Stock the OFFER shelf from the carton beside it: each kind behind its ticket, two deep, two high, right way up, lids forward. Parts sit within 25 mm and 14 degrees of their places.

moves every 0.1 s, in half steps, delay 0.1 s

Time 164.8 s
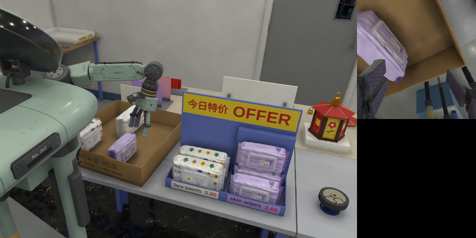C529 R458652511474594477567500425079e385603512

R430496561482442515500
R445498563484448512500
R464500555488460509500
R479500541490474506500
R492500523496486502500
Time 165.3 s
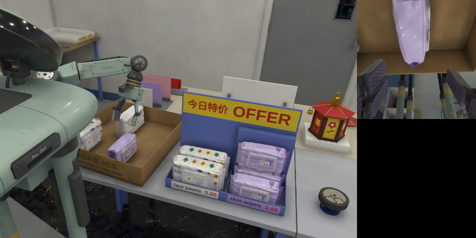C529 R446651525480587455591500458079e379606511

R498500508499496502500
hold
hold
hold
hold
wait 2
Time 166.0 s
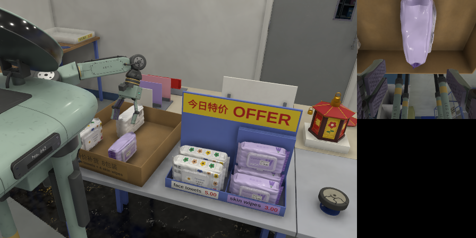C529 R445651526480586454592500460079e379606511

R507512516
R515526534e524510514
R525540556
R530546568
R533556572503498499500
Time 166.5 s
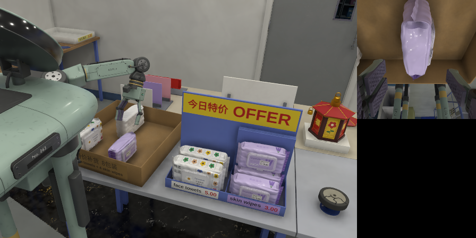C529 R450658537480586454592500460079e387611516

R528564564503498499500
R515566534e523532516
R501564498e493522505
R491556479e477504496
R489550475e476494493
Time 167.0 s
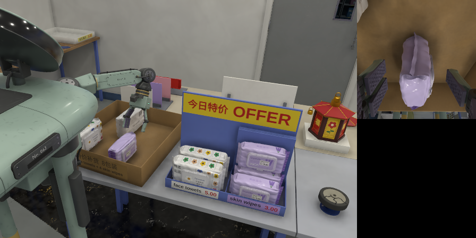C529 R453674543480587454592500461079e391619519

R489546475e478496494
R489544475500500500460e479506497
R491540479500500500460
R493532484500500500460
R495518493500500500460
